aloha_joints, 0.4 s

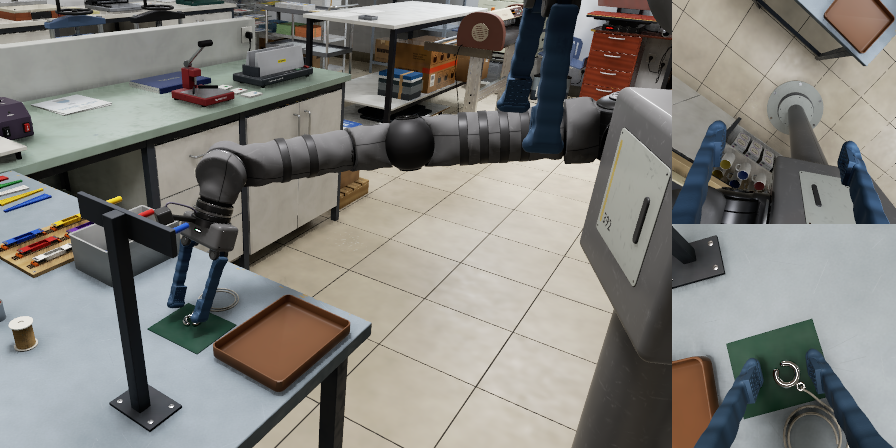R joints 79 8 -82 36 -110 78 -56, 759 -52 40, 20 34 -92, 85 -52 -1, 50. L joints 138 43 -81 112 -96 145 -153, 293 174 477, 0 0 -100, 5 -100 0, 124. Camera 414 756 631, 10 -89 -44, -99 -13 4
[2.410, 0.752, -1.419, 1.947, -1.679, 2.524, -2.674, 1.00, 1.385, 0.142, -1.430, 0.625, -1.921, 1.360, -0.982, 0.40]

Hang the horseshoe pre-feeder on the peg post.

[2.409, 0.753, -1.419, 1.947, -1.679, 2.523, -2.673, 1.00, 1.368, 0.113, -1.443, 0.579, -1.929, 1.342, -0.994, 0.40]
